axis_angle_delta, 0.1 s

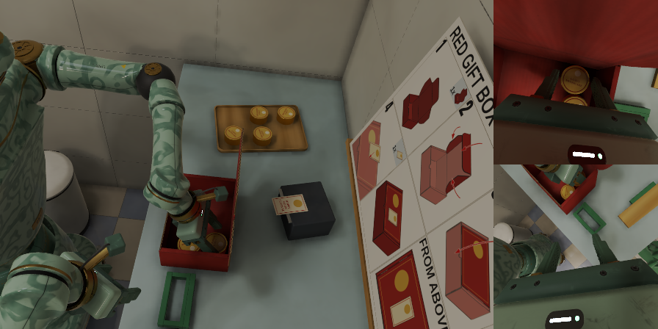R 476 -239 199, 25 44 -86, 87 -50 0, 61. L 624 -47 49, 49 1 -87, 3 -100 0, 61. Base. Camera 660 -527 919, 2 63 -77, 99 9 9

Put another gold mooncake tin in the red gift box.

right position: 0.0 0.0 0.0; rotation: 0.44 -0.59 0.67 0.2
left position: -0.1 0.3 5.2; rotation: 0.53 0.71 0.46 0.1
base: 0.0 0.0 0.0
